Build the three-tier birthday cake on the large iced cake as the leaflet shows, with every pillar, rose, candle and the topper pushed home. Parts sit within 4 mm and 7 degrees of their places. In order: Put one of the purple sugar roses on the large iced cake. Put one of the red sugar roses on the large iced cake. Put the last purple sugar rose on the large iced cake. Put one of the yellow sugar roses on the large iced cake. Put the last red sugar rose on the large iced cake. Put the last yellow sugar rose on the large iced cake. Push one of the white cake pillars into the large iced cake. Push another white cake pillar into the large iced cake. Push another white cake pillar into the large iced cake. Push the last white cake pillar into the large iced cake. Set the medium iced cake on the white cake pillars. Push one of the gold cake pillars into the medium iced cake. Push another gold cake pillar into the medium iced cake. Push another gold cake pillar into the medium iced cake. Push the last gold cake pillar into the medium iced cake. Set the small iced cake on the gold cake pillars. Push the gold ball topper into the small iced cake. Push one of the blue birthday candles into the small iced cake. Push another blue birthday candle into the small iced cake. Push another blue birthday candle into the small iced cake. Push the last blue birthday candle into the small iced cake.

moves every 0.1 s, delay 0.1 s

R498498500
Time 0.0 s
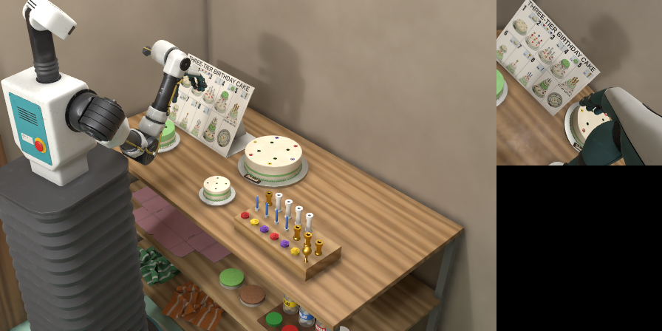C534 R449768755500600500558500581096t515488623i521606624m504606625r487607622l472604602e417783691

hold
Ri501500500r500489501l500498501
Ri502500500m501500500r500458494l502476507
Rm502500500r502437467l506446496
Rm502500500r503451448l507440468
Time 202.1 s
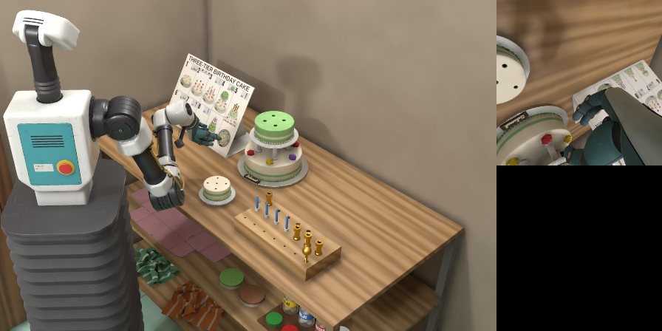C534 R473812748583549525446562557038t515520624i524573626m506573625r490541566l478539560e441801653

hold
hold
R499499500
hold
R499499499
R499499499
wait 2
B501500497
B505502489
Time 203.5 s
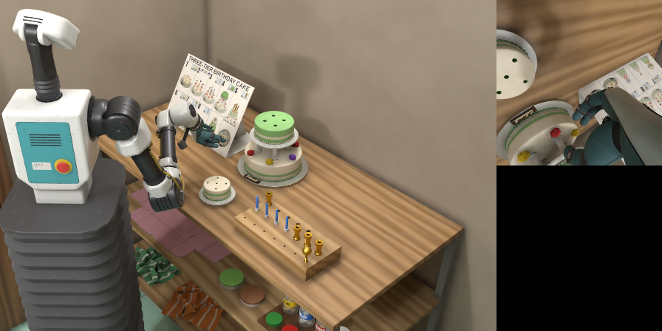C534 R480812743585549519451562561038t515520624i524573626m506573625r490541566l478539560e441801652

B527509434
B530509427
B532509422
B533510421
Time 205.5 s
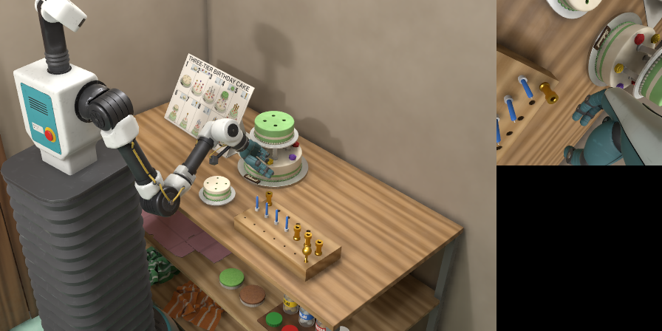C534 R523812698580549466496562578038t515520624i524573626m506573625r490541566l478539560e437801646

hold
R500494500506507505500
R500491501513514509500
R502491501518519512500
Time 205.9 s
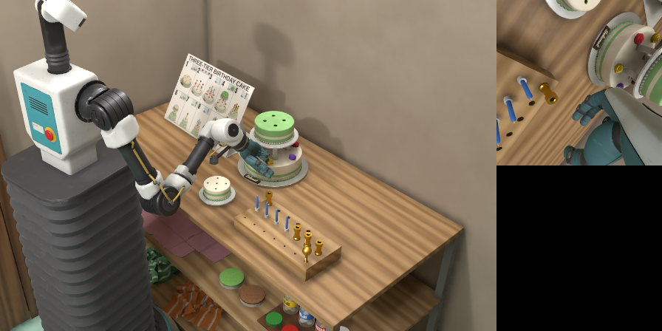C534 R523811698576554464498558581038t515520624i524573626m506573625r490541566l478539560e441800645

R501498500519520514500
R502500499520520515500
R502503499520520514500
R502504499520521514500
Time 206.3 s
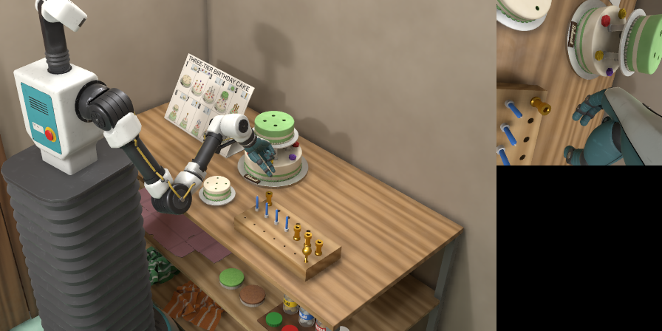C534 R523811698553576463513536592038t515520624i524573626m506573625r490541566l478539560e450795638

R501506499520521515500
R501506498520521515500
R501508498520521514500
R502510497520521514500
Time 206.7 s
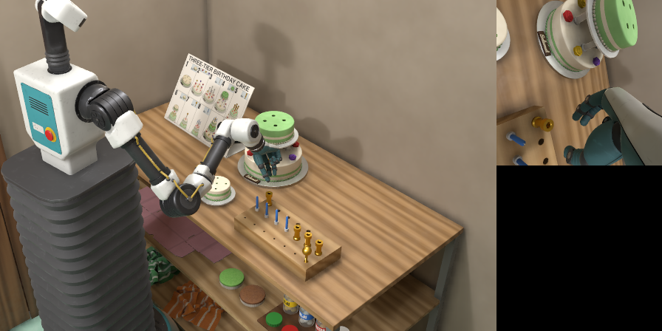C534 R523815697529592472532518593038t515520624i524573626m506573625r490541566l478539560e455790629

R502513498520520514500
R501515497517518512500
R500516498514515510500
R500511499508509506500
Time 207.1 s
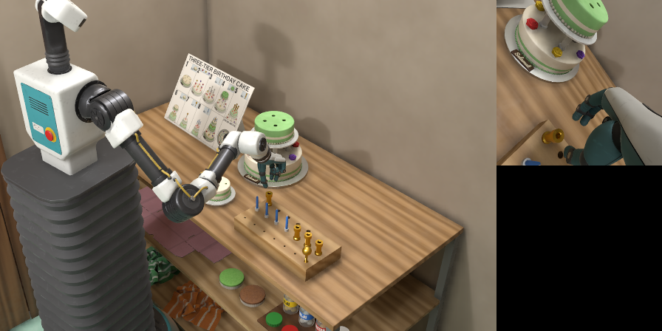C534 R523821697504600495556502583038t515520624i524573626m506573625r490541566l478539560e458782616

hold
hold
hold
R498511502t500505500i500494500m500495500
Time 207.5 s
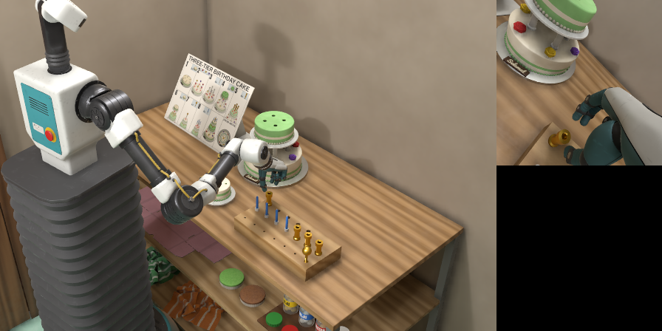C534 R523824697500600500561500579038t515520624i524573626m506573625r490541566l478539560e458782616

R498523503
R498526503t500505500i500494500m500495500
R499518502t500504500i500494500m500495500
R500509501t500504500i500494500m500495500
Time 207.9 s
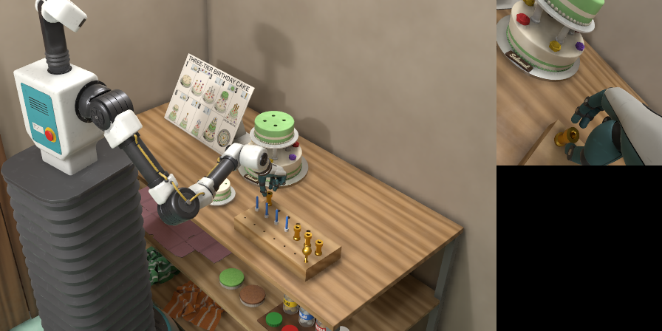C534 R523832698500600500561500580027t515525624i524567626m506568625r490541566l478539560e454787620

Rt500504500i500494500m500495500
Rt500504500i500494500m500495500
Rt500499500i500498500m500495500
Rt500503499i500497499m500499499
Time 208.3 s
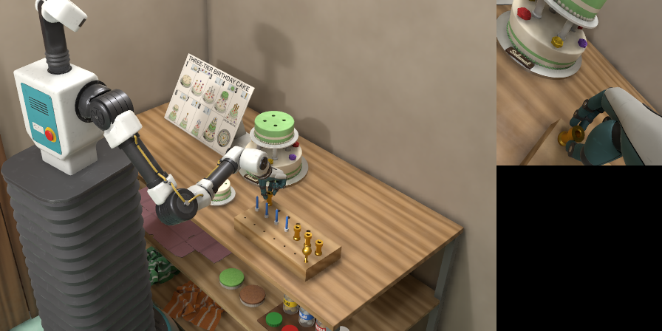C534 R523833698500600500561500580019t515528625i524560626m506562626r490541566l478539560e453788620

Rt501509497i499496498m500499498r500500498l501500498
Rt501513497i499495498m500498498r500500497
R499494500t501509498i499496499r500500497l501500497
R499486500t500507499r500500497
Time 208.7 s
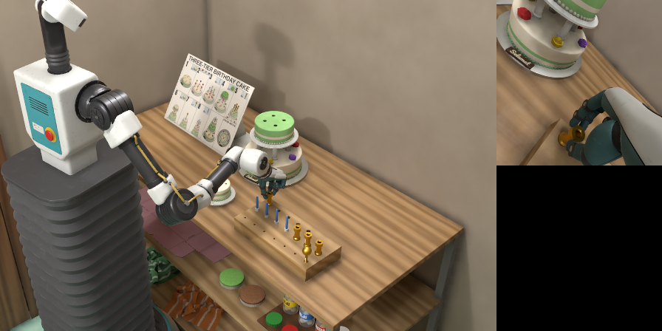C534 R523833698500600499561500580017t515529624i524560626m506562625r490540564l479539558e454788620

R499474501t500506499r500500497l500500498
R499464502t500505499i499496499m500498500r500500497l500500498
R499456506l500500498
R500449513i500497499r500501498l500501498
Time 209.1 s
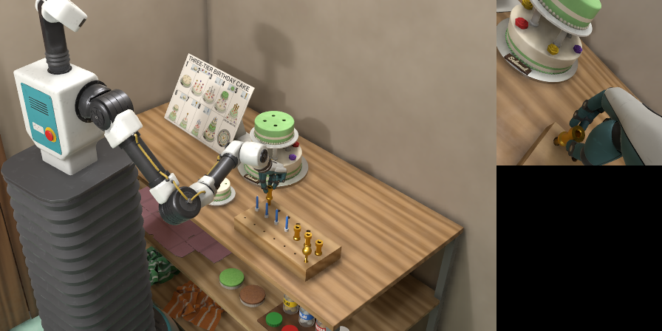C534 R523825698500600500561500579018t515529624i524560626m506562625r490540561l479539555e457784617

R501448524
R501450533t501505499l500501500
R501455540i499497499
R502460544500500500500r499500501
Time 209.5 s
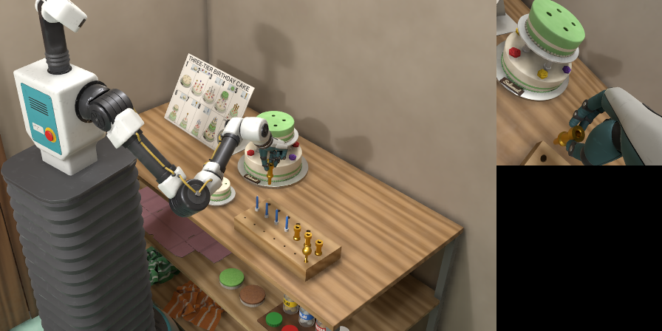C534 R523805706500600500561500579018t515529624i524560626m506563626r490541559l479540554e463782626

R503464547
R502467549
R502469552t500504499
R502472553
